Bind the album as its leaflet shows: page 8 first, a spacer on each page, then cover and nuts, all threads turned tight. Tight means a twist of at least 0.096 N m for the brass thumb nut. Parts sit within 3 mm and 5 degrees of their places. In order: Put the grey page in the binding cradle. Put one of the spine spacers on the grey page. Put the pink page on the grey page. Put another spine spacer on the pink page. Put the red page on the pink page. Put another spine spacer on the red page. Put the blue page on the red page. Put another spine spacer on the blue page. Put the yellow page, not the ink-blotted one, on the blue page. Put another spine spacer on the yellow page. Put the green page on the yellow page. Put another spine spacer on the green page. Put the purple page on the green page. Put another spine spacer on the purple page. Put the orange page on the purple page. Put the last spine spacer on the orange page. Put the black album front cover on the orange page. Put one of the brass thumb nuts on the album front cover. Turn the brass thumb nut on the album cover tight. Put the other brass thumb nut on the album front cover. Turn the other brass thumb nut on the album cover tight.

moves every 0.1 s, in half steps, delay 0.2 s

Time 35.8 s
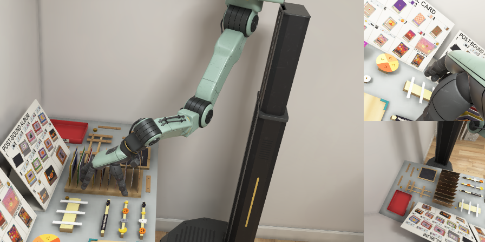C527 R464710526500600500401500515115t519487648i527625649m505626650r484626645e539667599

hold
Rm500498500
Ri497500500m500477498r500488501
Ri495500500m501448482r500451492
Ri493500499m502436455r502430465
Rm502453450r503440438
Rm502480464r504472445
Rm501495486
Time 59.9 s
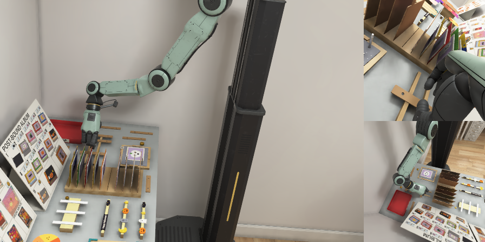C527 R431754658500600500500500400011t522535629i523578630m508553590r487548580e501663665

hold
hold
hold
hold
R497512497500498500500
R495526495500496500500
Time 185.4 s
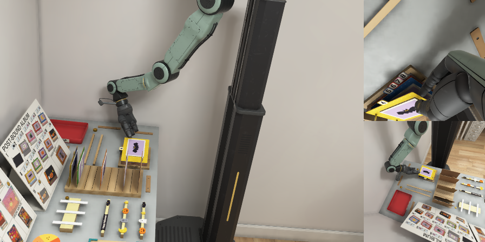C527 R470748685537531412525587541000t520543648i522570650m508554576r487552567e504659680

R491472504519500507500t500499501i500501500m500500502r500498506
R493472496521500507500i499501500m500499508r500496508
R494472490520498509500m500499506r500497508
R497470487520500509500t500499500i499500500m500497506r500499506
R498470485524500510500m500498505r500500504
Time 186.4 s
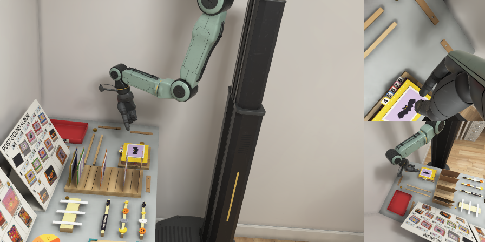C527 R467734681527572436511563576001t519541649i521571650m508551588r487548579e529670658

R500494494m500501501
R500500500500500500500
hold
hold
R500500498t500498501i499504501
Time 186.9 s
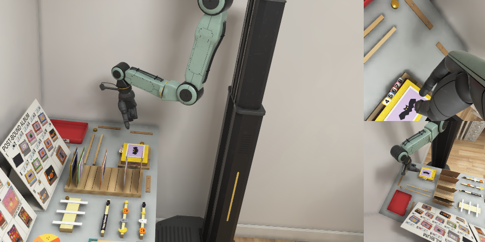C527 R467733680525577441509559580001t519541649i521571650m508552589r487548579e533671656

Rt499486503i498518503
Rt500468503i498534502
Rt500456499i498543498
Rt501463497i500534496
Rt501475496i501521496
hold
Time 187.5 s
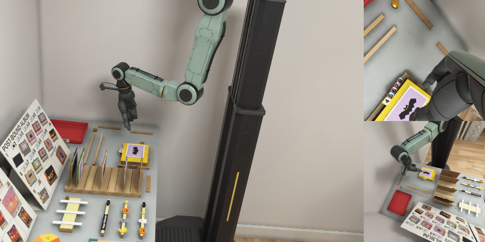C527 R467733680525577441509559580067t519498650i519617651m508552590r487548579e533671656

Ri500503499
Rt500501500i500499500
R501502504502500500500t500505501i500496501
R504506509506500501500t500508501i500493501
R508510517508500502500t500510501i500493500
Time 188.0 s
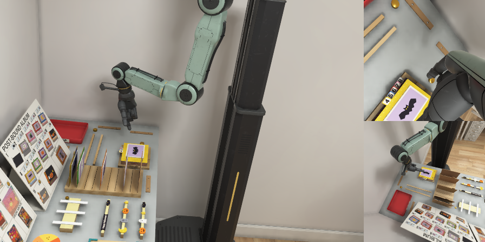C527 R467733680525577441509559580077t520489648i520619650m508552590r487548579e533671656

R511514523511500505500t499511500i499494499
R514518533515500506500t499511500
R517520537516500508500t500511500i500495499
R520524542518500509500t500509498i500493500
R523528547522500510500t500510492i500490496
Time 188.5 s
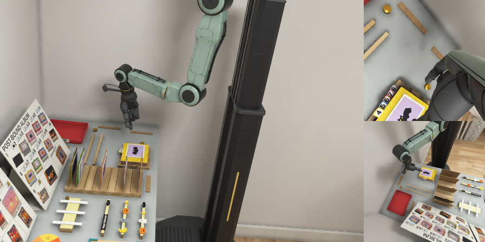C527 R469737687522583449507551586057t519504649i519610650m508552590r487548579e538671654

R524530552524500510500t501510485i500490490
R524530552526500511500t502510482i501490485
R524530551526500511500t502507487i502491484
R525530550526500511500t501508494i502491490
R525530550526500511500t501509499i502491496
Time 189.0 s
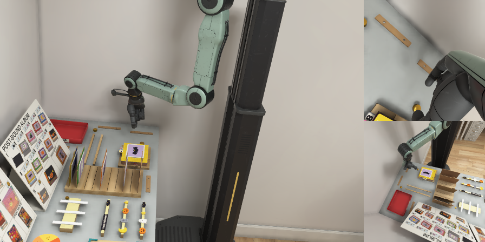C527 R476746703513594470502530595030t522523630i521591635m508552590r487548579e547671650

R523530549526500511500t500510500
R521530547524500510500t500506500i500495500
R520528542520500509500i500495500
R518522535519500507500t500499500
R515518529515500506500t500499500
